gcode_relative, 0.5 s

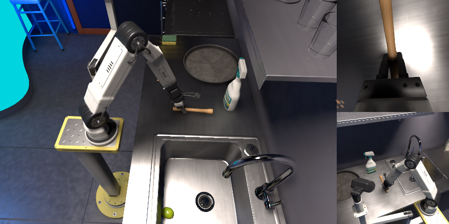R 468 208 14, 40 -3 -92, -7 -100 0, 18. Camera 400 -447 896, -1 58 -81, 100 4 1

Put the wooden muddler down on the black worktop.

G91 G1 X-0.9 Y-1.3 Z31.8 A0.4 B-0.1 C0.0 S68.0
